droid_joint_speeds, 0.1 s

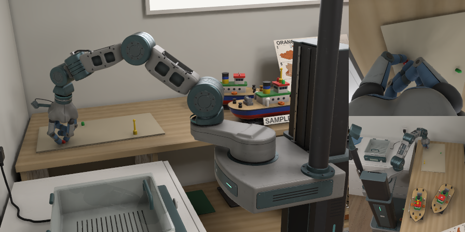R joints 51 -27 45 69 11 52 109, 642 -393 27, 15 -20 -97, -80 -60 0, 10, tips 0 -13 157, -23 0 97, 0 16 158, 14 0 131. Torso joints 576. Base. Camera 548 1012 557, -22 -92 -32, -97 25 -4

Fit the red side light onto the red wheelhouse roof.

[0.00, 0.00, 0.00, 0.00, 0.00, 0.00, 0.00, 0.95, 0.000, 0.012, -0.001, 0.000, 0.000, 0.000, 0.000, -0.019, 0.003, 0.000, 0.000, 0.000, 0.000, 0.000, 0.000, 0.00]
